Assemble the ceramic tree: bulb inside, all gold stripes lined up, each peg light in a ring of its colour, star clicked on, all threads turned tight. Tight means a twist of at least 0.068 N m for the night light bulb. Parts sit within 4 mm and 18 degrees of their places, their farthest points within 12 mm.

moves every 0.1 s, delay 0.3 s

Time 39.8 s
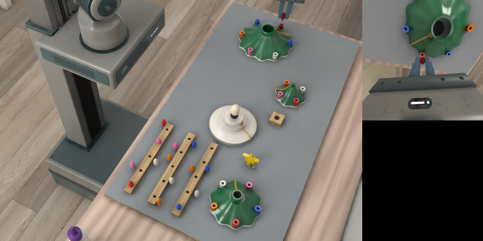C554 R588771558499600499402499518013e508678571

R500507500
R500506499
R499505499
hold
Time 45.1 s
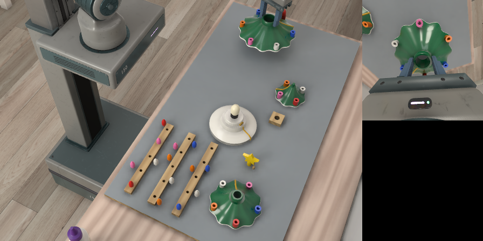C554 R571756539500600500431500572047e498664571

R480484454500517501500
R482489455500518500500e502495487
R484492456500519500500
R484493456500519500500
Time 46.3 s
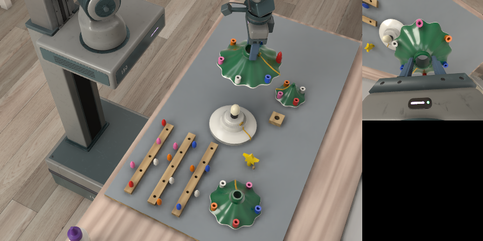C554 R549739483500600501501499600047e498653550

R483504452500511500500
R486512460500508500500
R492515475500505500500
R496515489
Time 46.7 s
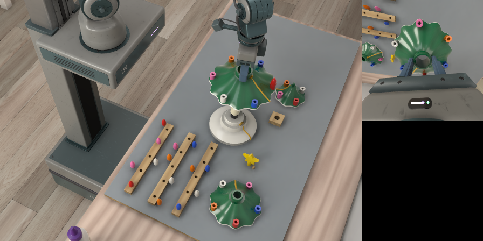C554 R542738461500600501523499597047e504655538

R499508498
hold
R499499500
hold
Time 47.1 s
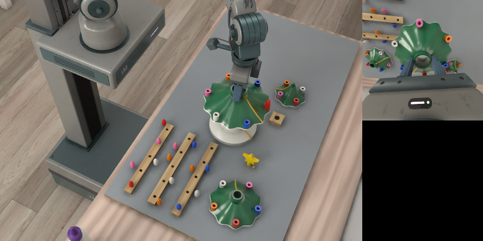C554 R539744452500600501529499596047e509659529

hold
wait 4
R500505501
R500514501499500500500e506508502
R499524500e510512500
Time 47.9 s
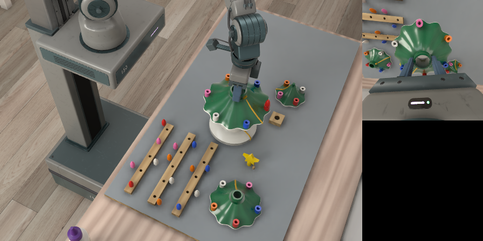C554 R539744452500600501528499596047e509659529

R500530500
R499529500
R499524500
R500515500
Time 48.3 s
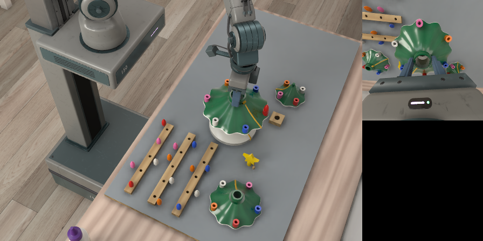C554 R539752452500600500528500596047e511662530

R500509500
R500503500
hold
hold
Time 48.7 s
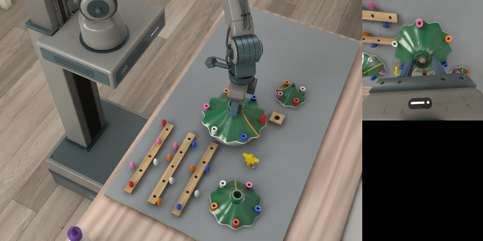C554 R539762452499600500528500596047e514666528

R499500500500500500515
hold
hold
hold
hold
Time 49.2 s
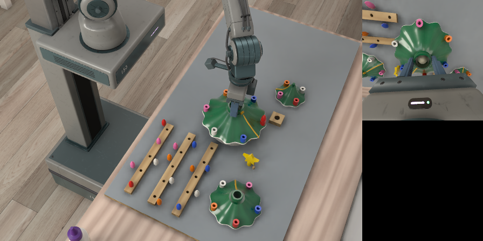C554 R539762452500600500529500596058e515667528

R500499500
R500497500
R500491500
R499486499500499500461
R490484494500496500500
R478487487501491500500
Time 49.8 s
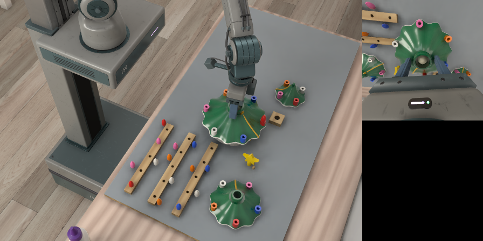C554 R539762452500600500529500596062e514666528

R467497480501482500500
R461508475500472500500
R461520474500467500500e492494469
R463527475500467500500
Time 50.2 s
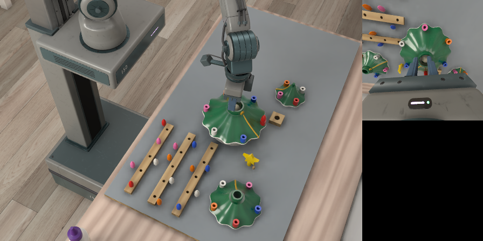C554 R533756448500600501519499598023e510660523

R467530477500472500500
R471529480499478500500
R480524487499487500500
R490516494500494500500
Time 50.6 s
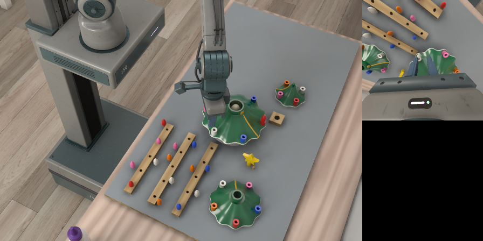C554 R516765437500600501472499596023e507659508

R497508498
R499502499
hold
hold
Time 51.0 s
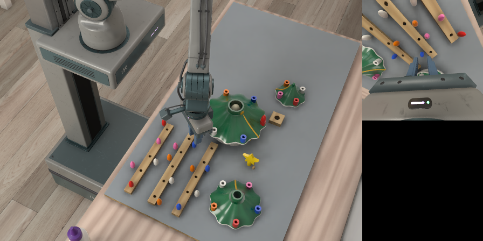C554 R509774433500600501457499590023e506661502

R500510500
R500519500
R500519499
R500514500
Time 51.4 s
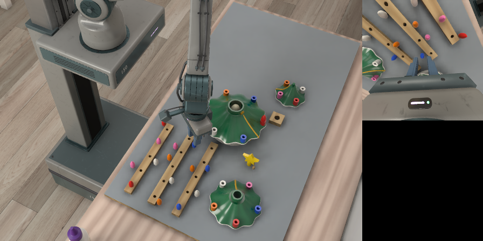C554 R509776432500600501456499590023e507662500

R499508501
hold
hold
R500499500500500500486
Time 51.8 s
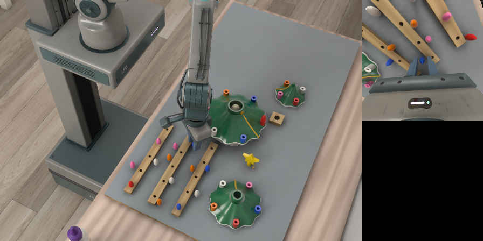C554 R509782432500600501456499590023e509665498

hold
hold
hold
R500500500500501500497
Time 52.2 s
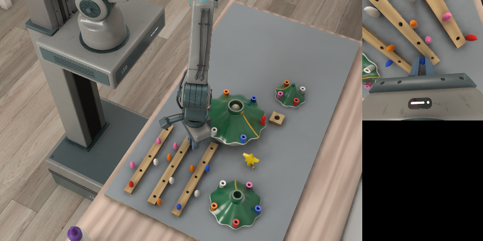C554 R509782432500600501456499590013e508665498

R500500500500501500505
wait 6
R500493500
R501485501500499500500
R506474506500497500500e496488517
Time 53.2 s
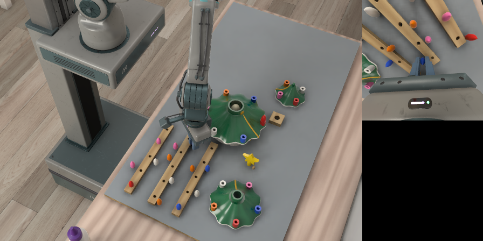C554 R509782432500600501457499590012e509665498

R512466513500495500500
R519462520500491501500
R523462525500487501500
R526467525500483500500
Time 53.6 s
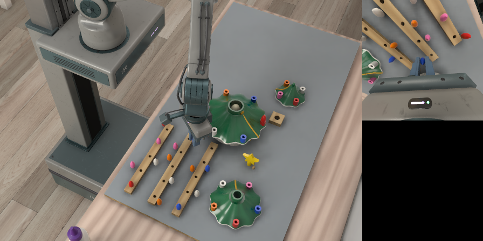C554 R510774434500600501455499589012e506660505

R526472524500482500500
R526478522500481500500
R526483521500481500500
R528489521501481500500
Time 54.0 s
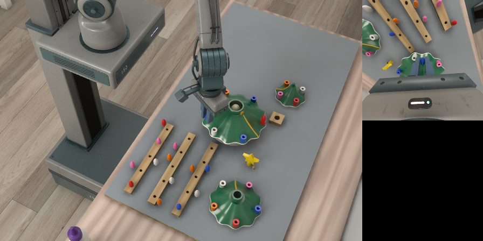C554 R519760443499600500440499580012e502653514

R530494521501481500500
R534499521500481500500
R537503523500482500500e510508511
R538509523500484500500
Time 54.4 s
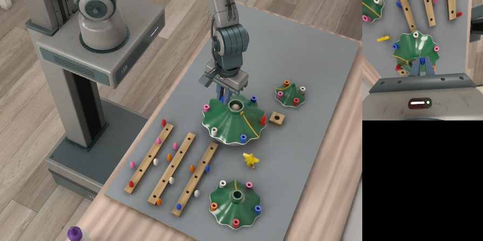C554 R532752453499600500418499557012e499649522

R538514522500487499500
R528514515500492499500
R516512509500496500500
R506507504
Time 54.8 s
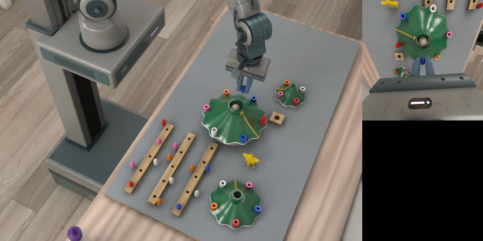C554 R546754462498600500407499536012e502652525

hold
hold
hold
R500500499
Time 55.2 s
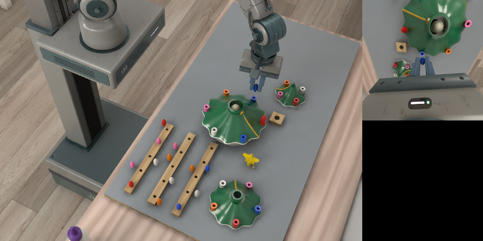C554 R554759467499600500404499528012e506657526

R500504499
R500512500
R501517500
R501517500500500499500
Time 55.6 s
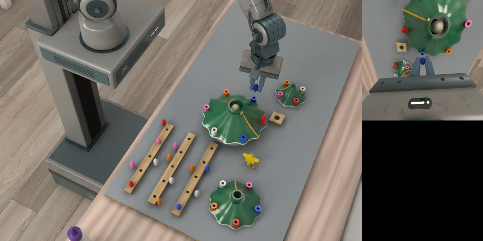C554 R554759467499600500404499528012e506657526

R500514500
R499511500
R499507500
R500504500
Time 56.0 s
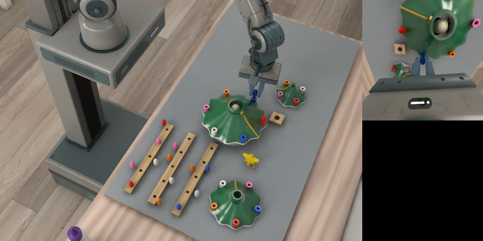C554 R554766467499600500404499529012e509659525

hold
hold
hold
R500499500500500500510
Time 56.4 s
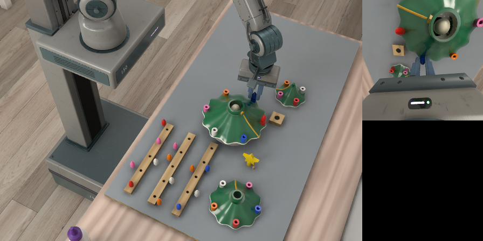C554 R554768467500600500404500528012e510660524

hold
hold
hold
hold
R500499500
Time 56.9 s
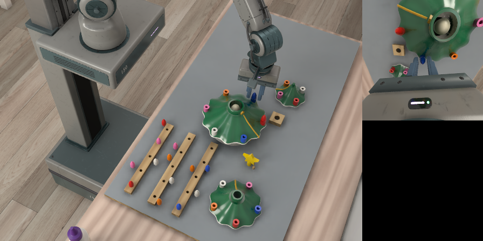C554 R554768467500600500404500528022e510660524

R500494500
R500486500
R496480496
R491476490500499500500
R483477479500498500500e490489492
R474482468500496500500e490491484
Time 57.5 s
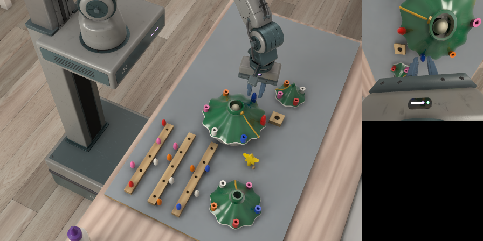C554 R554763466500600500404500528022e508658525

R467490461500494500500e490493477
R465496458501493500500
R465503459500492501500
R466509460500491501500
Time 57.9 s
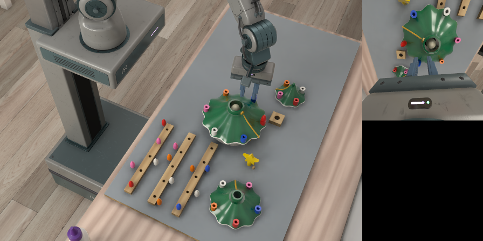C554 R546756456500600500403500524022e504654521

R466513461500490500500
R466516461500491500500
R466519462500492500500
R467521463499492500500
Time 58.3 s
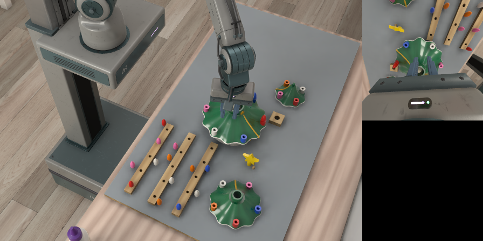C554 R531758438499600501401499512022e501653509

R468522464499493500500e497513468
R470522466500495500500e498515468
R477520474500497500500e497514473
R485515483500498500500e498510482
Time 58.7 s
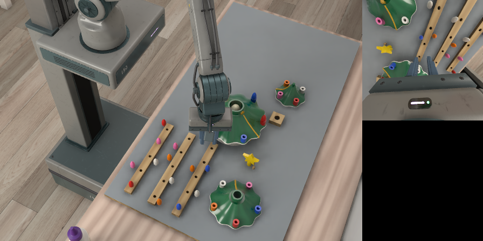C554 R516766422500600501400500499022e498657494

R492509492
R497504497
hold
hold
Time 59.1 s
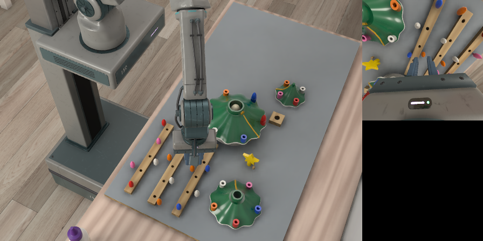C554 R508774412500600501400500494022e498662482

hold
R500509501
R500518501
R500520501
R500515500
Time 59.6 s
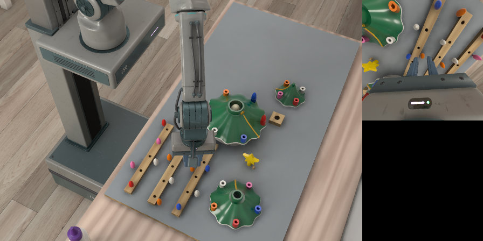C554 R507774412500600501400500494022e498663481

hold
R500502500
R500500500499500500486
hold
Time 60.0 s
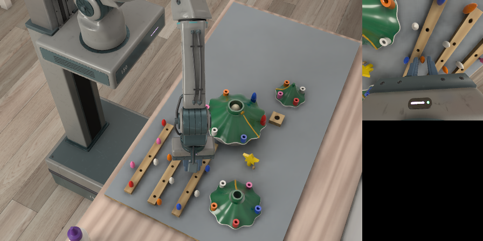C554 R507782412499600501400499494022e499667479

hold
hold
hold
hold
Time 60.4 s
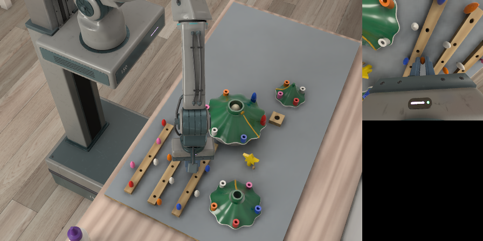C554 R507782412499600500400499494012e499667479

R500493500
R501486502
R504479513
R507476526500499500500
R511475539500497500500
R514478546500496500500
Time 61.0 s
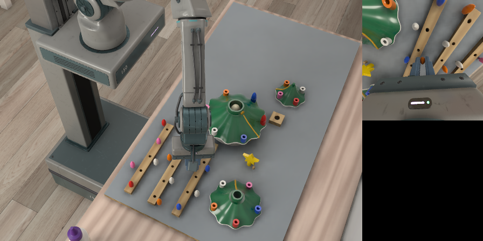C554 R507779412500600500400500495012e499665480

R515481549501496500500e495477540
R516482550501495500500
R518482550500495501500
R520483550500495501500
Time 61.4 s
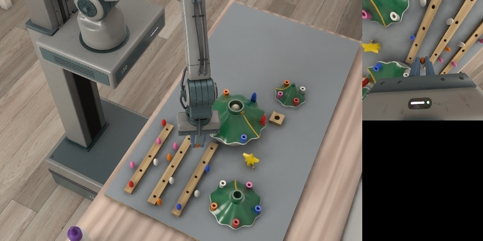C554 R512769427500600500400500491012e496654493

R522486549501494500500
R524488548501495500500
R527491545500496500500
R527495540500497500500
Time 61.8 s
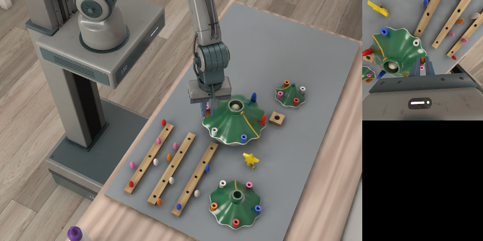C554 R519762449499600500401499484012e492646510

R521500529500498500500
R513504517e505504511
R506504507e505503505
Re502501501
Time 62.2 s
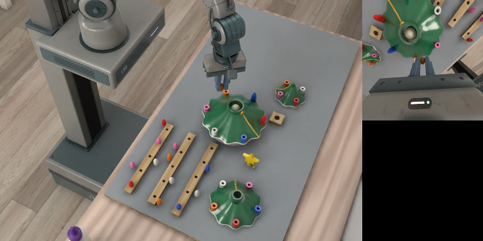C554 R531758470499600500403499477012e490642523

hold
hold
hold
hold
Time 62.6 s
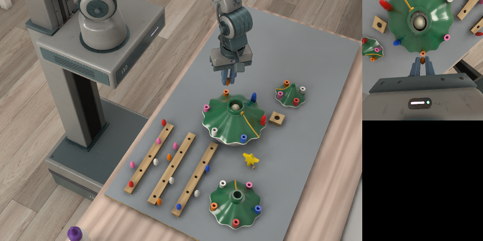C554 R534759473499600500403499477012e491643525

R499507500
R499515500501500500500
R500518500
R500516500
R500512500
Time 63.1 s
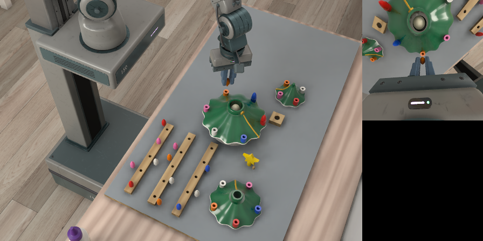C554 R533760473499600500403499477012e492644525

R500509499
R500506500
hold
hold
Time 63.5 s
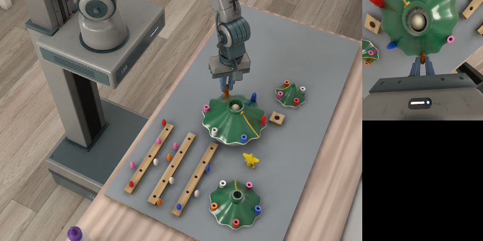C554 R533767473499600500403499477012e496647522

hold
R500499500500500500510
hold
hold
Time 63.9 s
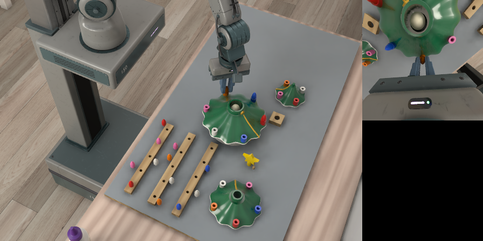C554 R533768473499600500403499477012e496647522

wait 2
R500499499
R500494499
R500485500
R497480497
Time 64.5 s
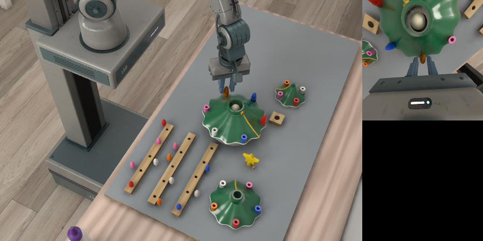C554 R533768473499600500403499477022e496647522

R491480489500499500500
R484485476
R477493462500499500500
R476500453500498500500e502504475
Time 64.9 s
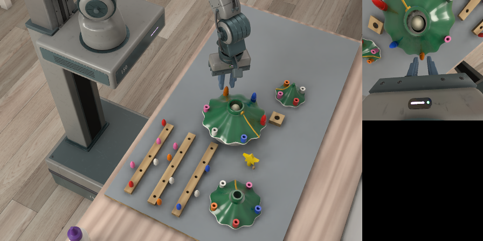C554 R533762472499600500403500477022e493645523

R478505449
R483508448500498500500
R488511447500497500500
R492515447500497500500
